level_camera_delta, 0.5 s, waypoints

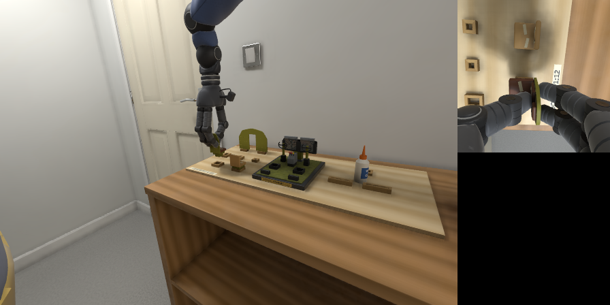R -60 170 683, -3 100 -3, -60 -4 -80, 3, tips 0 -12 176, 15 13 178, -15 14 178. Base. Camera 277, -2 30 95, 100 7 0

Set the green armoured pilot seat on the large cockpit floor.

R595472450500500501497t500509496i500493497m500493497 B500500500
